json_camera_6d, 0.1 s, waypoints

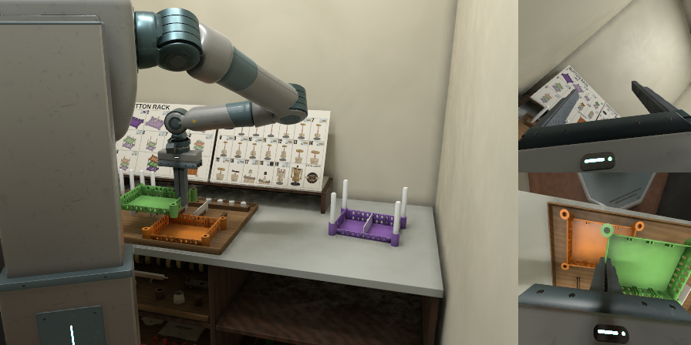R -244 93 1509, 0 96 29, -96 -8 27, 2. L -585 -145 1470, 37 -60 71, 38 -61 -70, 128. Base. Camera 624, 0 -96 -28
{"right": {"position": [-0.244, 0.093, 1.509], "rotation": [-0.280, 0.275, -0.920, -0.960, -0.082, 0.268], "gripper": 0.002}, "left": {"position": [-0.585, -0.145, 1.470], "rotation": [-0.850, -0.527, 0.001, 0.375, -0.607, -0.701], "gripper": 0.128}, "base": [0.000, 0.000, 0.000]}

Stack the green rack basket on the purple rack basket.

{"right": {"position": [-0.174, 0.086, 1.496], "rotation": [-0.257, 0.276, -0.926, -0.966, -0.070, 0.247], "gripper": 0.000}, "left": {"position": [-0.584, -0.145, 1.470], "rotation": [-0.850, -0.527, 0.003, 0.376, -0.609, -0.698], "gripper": 0.128}, "base": [0.000, 0.000, 0.000]}
